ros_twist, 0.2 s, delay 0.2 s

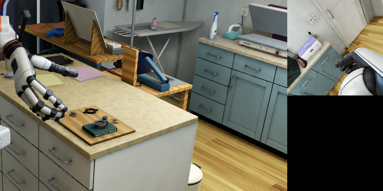R 2 -505 415, 50 -75 -43, -86 -36 -35, 136, tips 21 -16 175, 30 148 177, 6 149 178, -18 150 173, -40 147 146. Base. Camera -927 -1169 862, 85 38 -36, 44 -89 10

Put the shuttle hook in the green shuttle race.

twist: {linear: {x: 0.000, y: 0.000, z: 0.000}, angular: {x: 0.00, y: 0.00, z: 0.00}}
gripper: {position: 0.132}
thumb: {thumb_x: 0.000, thumb_y: 0.000, thumb_z: 0.000}
index: {index_x: -0.020, index_y: 0.000, index_z: 0.000}
middle: {middle_x: 0.000, middle_y: -0.170, middle_z: -0.025}
ring: {ring_x: 0.000, ring_y: -0.110, ring_z: 0.010}
little: {little_x: 0.005, little_y: -0.035, little_z: 0.015}
cmd_vel: {linear: {x: 0.000, y: 0.000}, angular: {z: 0.00}}
